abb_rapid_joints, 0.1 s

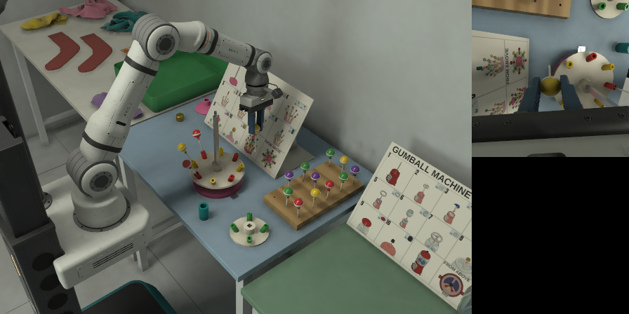R joints 3 30 94 -11 65 -97, 589 -66 195, -14 -16 -98, -97 -15 17, 28. Torso joints 469. Base. Camera -301 -1086 1191, 48 60 -64, 78 -62 0
MoveAbsJ [3.0,29.9,93.7,-10.8,64.5,-97.3], vmax, fine, tool0;
g_MoveTo 28.0;
Set_torso [468.5];
Set_base [0.0,0.0,0.0];

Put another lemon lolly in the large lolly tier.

MoveAbsJ [-4.1,31.3,91.6,-12.1,70.6,-91.9], vmax, fine, tool0;
g_MoveTo 22.0;
